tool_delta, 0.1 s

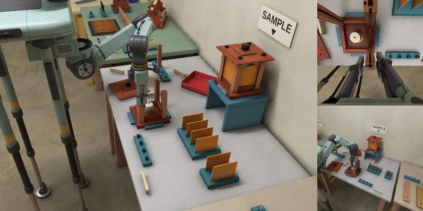R -67 708 1019, 0 100 -1, 30 -1 -96, 33. Base. Camera 859, 1 59 81, 100 -2 0

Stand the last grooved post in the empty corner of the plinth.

R500499476500500500504 B500500500
